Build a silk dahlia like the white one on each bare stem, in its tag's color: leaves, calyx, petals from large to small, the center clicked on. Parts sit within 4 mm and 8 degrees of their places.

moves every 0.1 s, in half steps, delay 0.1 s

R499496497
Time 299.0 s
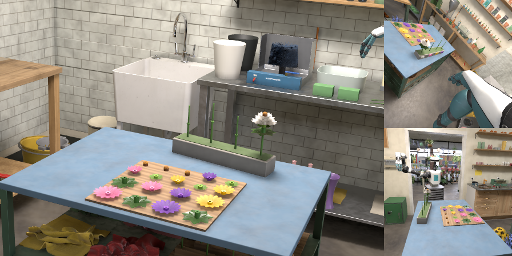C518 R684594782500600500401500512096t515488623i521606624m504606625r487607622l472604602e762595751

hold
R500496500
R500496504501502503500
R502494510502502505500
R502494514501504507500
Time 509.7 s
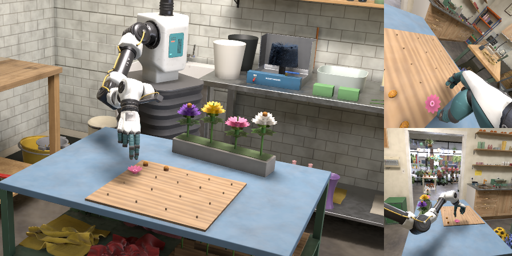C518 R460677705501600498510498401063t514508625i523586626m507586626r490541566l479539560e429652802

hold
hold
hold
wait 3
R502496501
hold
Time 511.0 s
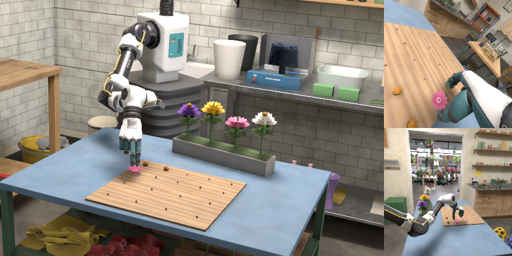C518 R461682706501600498508498400063t514508625i523586626m507586626r490541566l479539560e429655804

R501526503
R501522503
R499516502t501504500i500495500m500494500
R500508504t501510500i500489500m500488500
Rt500510500m500488500
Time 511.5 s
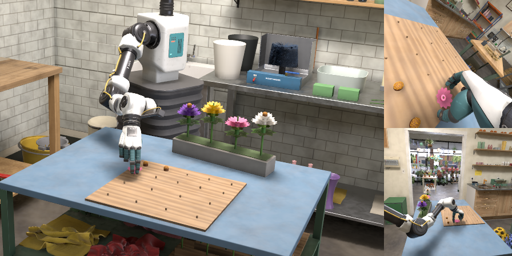C518 R461689706500600499508499400059t515510625i523584626m507583626r490541566l479539560e430657805

R501496503t500510500i500495500m500494500
Rt500499500m500498499
Rt501504499i500497499m500496498r500500498l500501499
Rr500500497l501500497
Rt501507499i500497499m500496499
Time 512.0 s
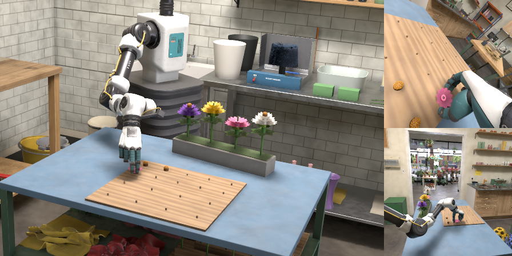C518 R461690706500600499508499400048t515514625i523577625m506576625r490541565l478539559e430657805

Ri500497500r500500497l501501497
Rr500500497l500501498
R500484504t500506500l500501498
R500466504r500500497l500501498
R514446509499496502500
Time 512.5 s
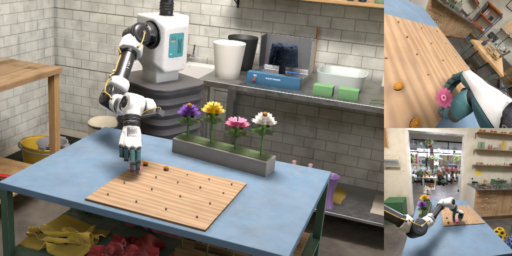C518 R461688706500600499509499400047t515514624i524577625m506576625r490541561l479540555e430657805

R540434518499488502500
R570430530500476500500
R594428541500466500500
R606428547500462500500r500501499
R612428549500462500500
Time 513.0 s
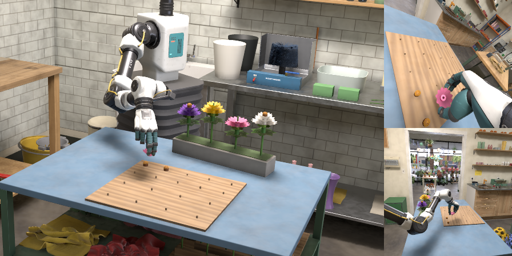C518 R476673713500600499526499403047t515514625i524576625m506576625r490541559l479541554e435655803

R610428548501460498500
R610428548501460498500
R608428547500462500500
R610430548500462500500
R610428548500462500500
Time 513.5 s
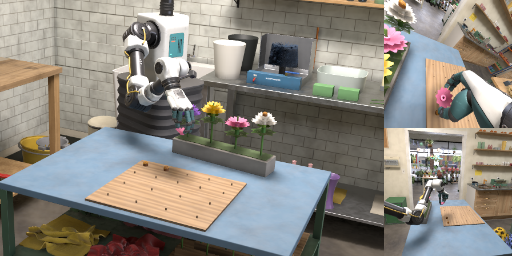C518 R504655724500600499557499418047t515514625i524576625m506576625r490541559l479541554e456654801

R608428547500460500500
R607434549500458500500
R607444549501454498500
R607462549501456498500
R612480549500462500500
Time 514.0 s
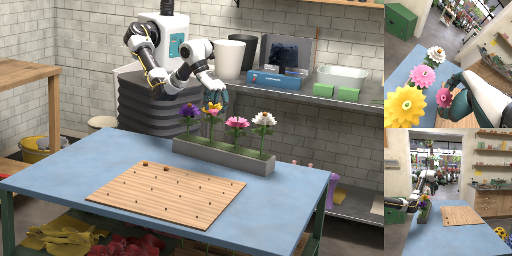C518 R531640736501600500583499444047t515514625i524576625m506576625r490541559l479541554e480643802

R603498545500472500500
R576508535500480500500
R545508523498488499500
R517502510
hold
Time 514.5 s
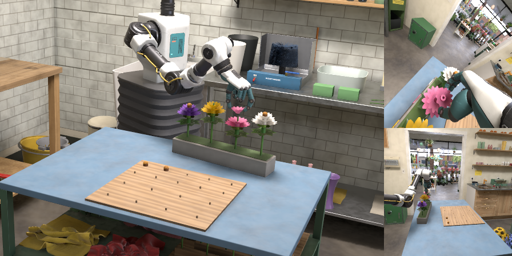C518 R550641744500600500592500461047t515514625i524576625m506576625r490541559l479541554e494636808

hold
hold
R501500503504500500500
R502502501508500502500
R501502498509500504500
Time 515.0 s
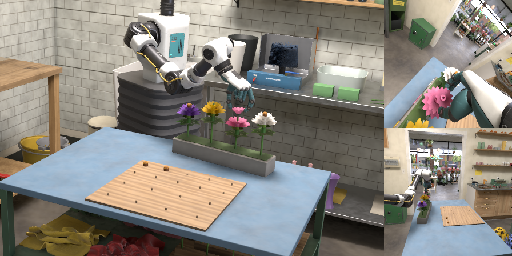C518 R551641744501600501592500462047t515514625i524576625m506576625r490541559l479541554e495636808

R501502498509500504500
R502504501
R501508503
R500508504
R500506504
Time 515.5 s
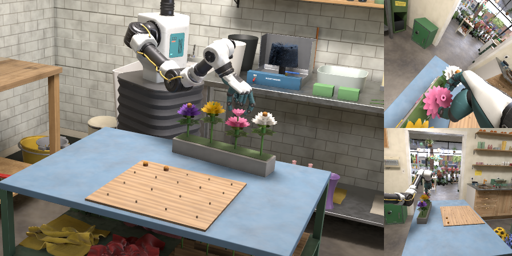C518 R551643744498600506592504462047t515514625i524576625m506576625r490541559l479541554e495634807

hold
hold
hold
R501506503
R500514504
R498518504
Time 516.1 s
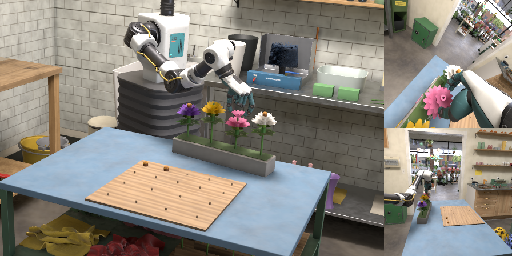C518 R551645744499600506592504462047t515514625i524576625m506576625r490541559l479541554e494635807

R498514504t501505499m500498500
R499508502500498500500t500502500i500499500m500499500
Rt500499500i500501500m500501500
Rt500497500i500503500m500503500
Rt500495500i500506500m500505500
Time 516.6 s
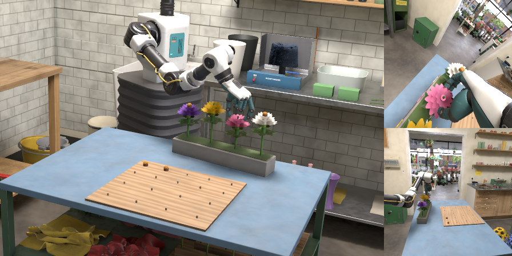C518 R551649743498600506593504463048t515513625i524577626m506576625r490541559l479541554e493637807

Rt500493500i500509500m500509500r500500502l500499502
Rt500496500i500507500l500499504
Rt500499500
R500484504r500500502l501499504
R500464504
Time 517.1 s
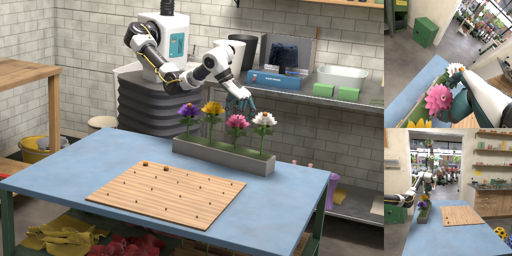C518 R551649743499600506593504463063t515507625i524586626m507585625r490541561l478540557e493637807

R489456486498506499500t500512500i500489500m500488500r500499505
R466470454497516501500l500500501
R440500430496526500500t500511500i500489500m500488500
R415534432496532498500t500509500i500494500
R401558448496536498500t500503500i500494500m500495500
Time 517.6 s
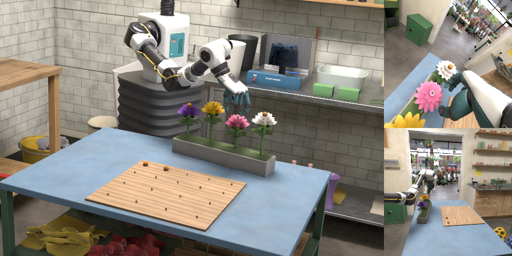C518 R545643735499600505589503454041t515518625i524576626m507574625r490540566l479539560e491632803

R394570462496540500500t500503500i500495500m500496500
R393572475494540499500t500501499i500498499m500498499
R395574480494538499500t500506499i499497499m500497499r500500498l500500498
R393576479496536500500t500502500i500498500m500499500r499500500l501500500
R394576478496536498500t500505499i500497500m500497500r500500498l500500498
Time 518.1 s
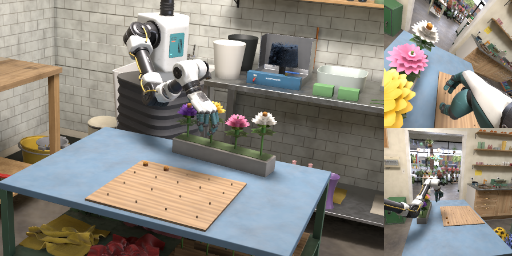C518 R519661725501600501569500427030t515524624i524569625m506569625r490540566l479539559e470651803

R395574476496536498500i500497500r500500497l500500498
R398572477496534500500t500499500i500501500m500501500r500500501l500500501
R412562481496530500500
R434544490496522500500r500500502
R460526495497514501500r500500501
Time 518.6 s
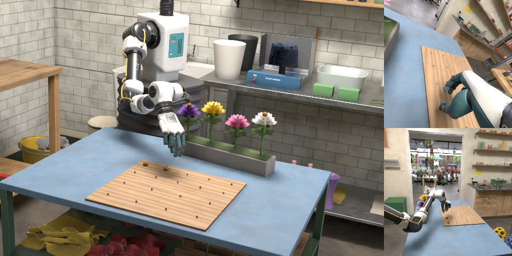C518 R495678719502600498546497411025t515527624i524567625m506567625r490540564l479539558e447661807

R485508500
R496500500500502500500
hold
hold
R501510503
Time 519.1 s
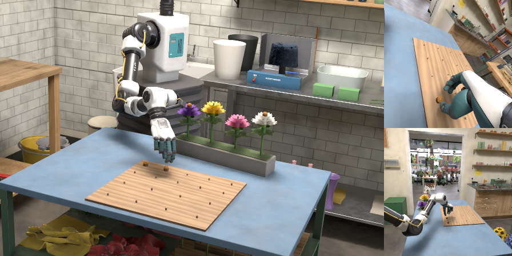C518 R488683717502600496538496408028t515525624i524568625m507569625r490540566l479539560e442662808

R501522503
R500528504
R501524503
R500522504
R501516503t500504500i500496500m500495500
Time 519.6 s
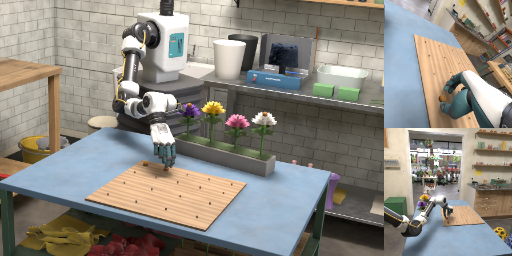C518 R488688717502600496538496408028t515525624i524568625m507569625r490540566l479539560e443663810

R498508504
R501502503t500504500i500495500
R501498503t500504500i500495500m500495500
R501496503500498500500i500495500m500495500
Rt499503500i500495500m500495500
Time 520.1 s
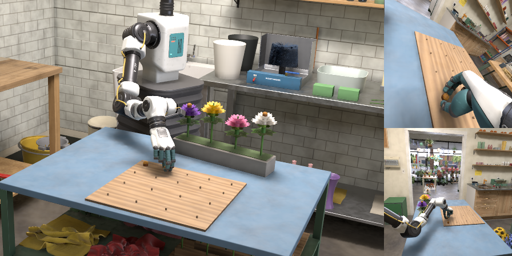C518 R488692717502600496538496408018t516530624i524563625m506563625r490540566l479539560e443664811

R501496503500500500500t499503500i500495500m500495500
R501496503t500499500i500495500m499500500
Rt500501500i500498500m500499500
Rt501509498i499497499m500496498r500500499l500500499
Rt501516495i498494497m500492496r500500497l501500497
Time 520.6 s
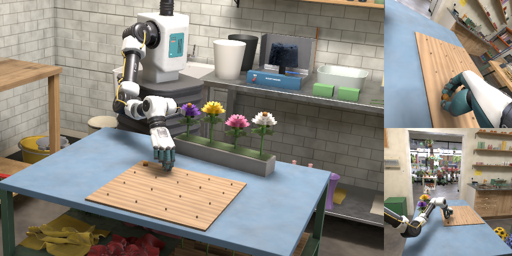C518 R488692717502600496539496408013t515530625i524558626m506559626r490540566l479539560e443664810

Rt501514496i499495498m499494497
R498486504t501515495i499494497m499493497r500500497
R499466502r500500497l501500497
R510444507498498499500i498493497
R530430516500490500500r500500497
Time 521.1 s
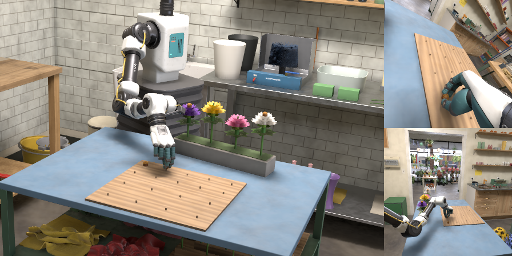C518 R488688717502600496539496408009t515534624i524557625m506558625r490540562l479539556e442663810

R552422526499480502500m500492497r500500497l500500498
R573416533500474500500
R582416538500470500500
R585416539500468500500i499493498r500501498l500501498
R584416538500468500500
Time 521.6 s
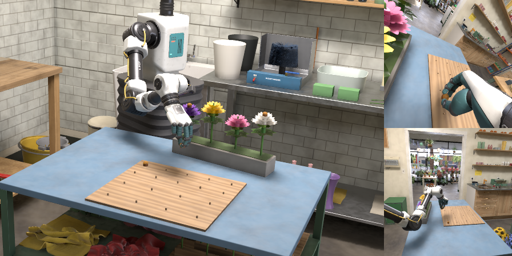C518 R504669724502600496556496417009t515533624i523557625m506558625r490540559l479539553e452660807

R581416539500468500500
R581416539500468500500r499501499l500501499
R583418540500468500500
R587424540500466500500
R591432542500462500500r500502499l500501500
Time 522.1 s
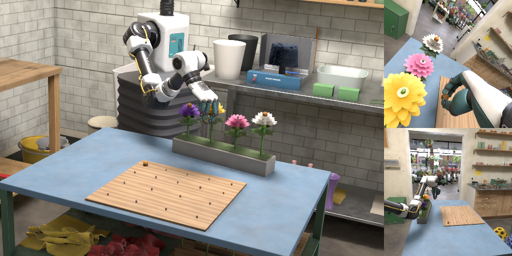C518 R525649733503600497577496436009t515533624i524557625m506558625r490541557l478541551e472651804

R596452544500464500500
R598476545501470498500
R586498542501476498500
R563506531500482500500
R536508519
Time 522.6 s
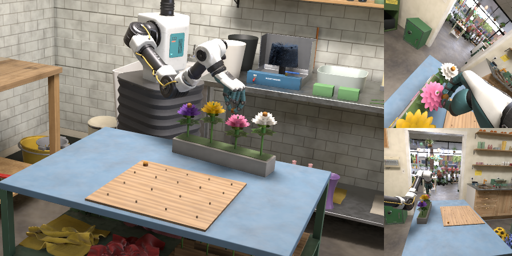C518 R548642743504600498591496459009t515533624i524557625m506558625r490543556l478542551e490641807

R514502509498496499500
hold
hold
hold
R502502505
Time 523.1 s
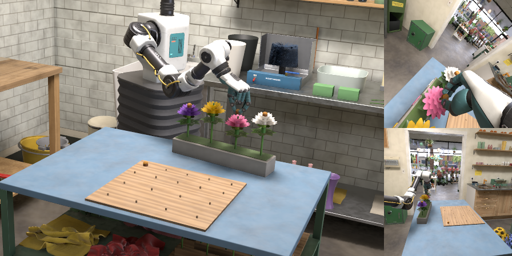C518 R551643744504600498592496462009t515533624i524557625m506558625r490543556l478542551e493640809

R502506505
R503508503
R501508503
R498508504
R498508504
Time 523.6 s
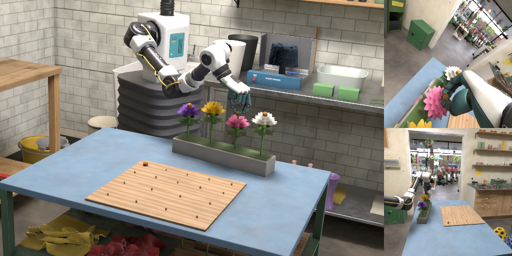C518 R551646744504600498592495462009t515533624i524557625m506558625r490543556l478542551e493641809

hold
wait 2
R501498503
R501500503t500510497i499495498m500494497
Rt500503499i500498499m500498499
R500498504500498500500t500499500i500501500m500501500
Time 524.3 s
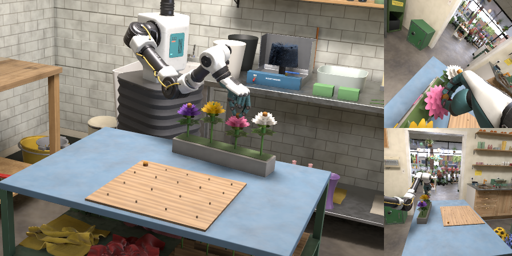C518 R551647744504600498592495462009t515533624i524557625m506558625r490543556l478542551e492642810

Rt500497500i500504500m500503500
Rt500496500i500505500m500505500
Rt500494500i500508500m500508500r500498504l501498502
Rt500497500m500506500r500499504l501497503
Rr500498507l500499504
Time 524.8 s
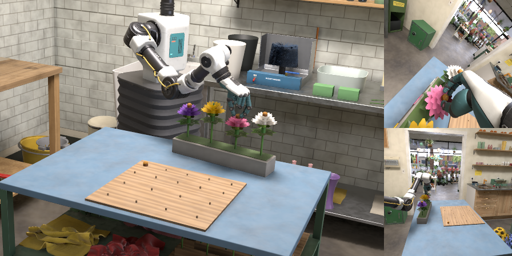C518 R551647745504600498593496463020t515528624i524563625m506563625r490542557l478541552e492642810

Ri500501500l500499503
Rr500500504
R501494503r500500502l500500502
R501474503r500500502l501500502
R495452502t500498500i500502500m500502500
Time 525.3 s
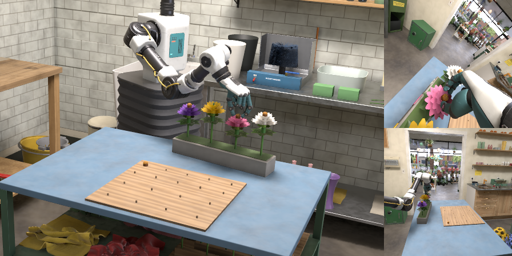C518 R551647745504600498593495463024t515527624i524566625m506567625r490541564l478539556e492642810

R464440497500510500500r500500502l501500502
R426448488500520500500l500500502
R395480478500530500500
R382518474500534500500
R381552476502538501500
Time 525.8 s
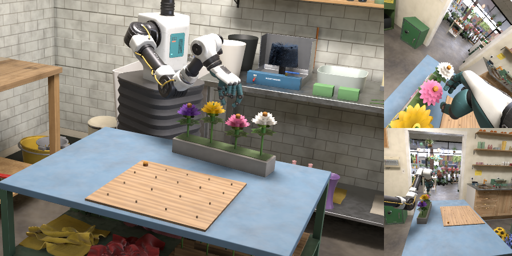C518 R539637742504600497587495452028t515525624i524568625m506569625r490541566l479539559e487641805

R389566478502540501500
R393574479500540500500
R393576479499540502500
R391574478499538502500
R392574477500538500500
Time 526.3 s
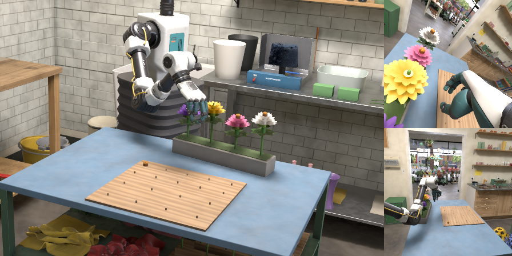C518 R513652735503600497569495427028t515525624i524568625m506569625r490541567l479539559e459657805

R392576477500538500500
R391578478500538500500
R393576479500536500500
R399570480500534500500
R420554483499528502500
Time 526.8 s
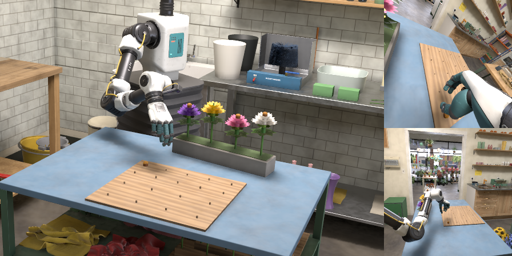C518 R482674728502600496538496408028t515525624i524568625m506569625r490541567l479539559e428661810

R441540488499522502500
R471518496
R489506499500504500500
hold
hold
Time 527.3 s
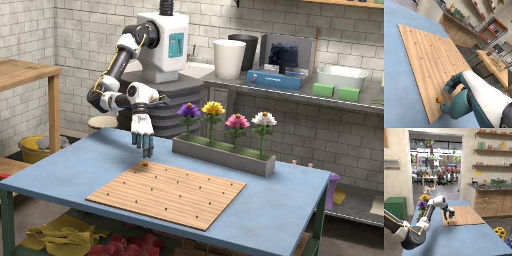C518 R469683725501600496523496403028t515525624i524568625m506569625r490541567l479539559e416659813

R501496503
R501502503
R501514503
R502526501
R502528501
R501524503
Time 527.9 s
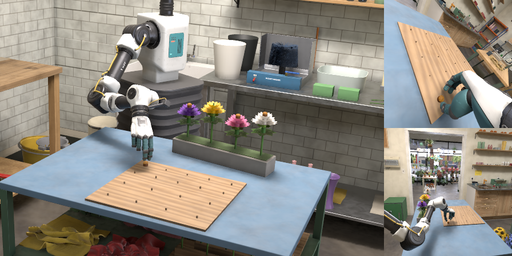C518 R469686725501600496523496403028t515525624i524568625m506569625r490541567l479539559e417660814

R499520502
R501514503t500504500i500496500m500495500
hold
R501500503t500504500i500496500m500495500
R501498503500498500500t500504500i500496500m500495500
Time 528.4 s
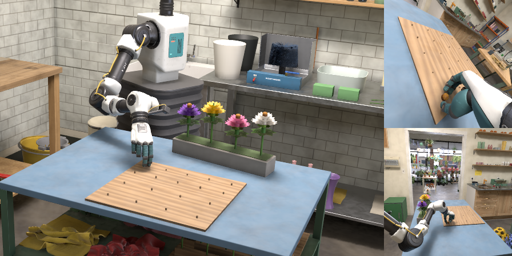C518 R469692725501600496523496403025t515527624i524567625m506566625r490541567l479539559e418663816

Ri500496500m500495500
R502496501500500500500t500503500i500496500m500495500
Rt500503500i500496500m500495500
R501496503t500499500i500496500m500500499
Ri500495500m500500499
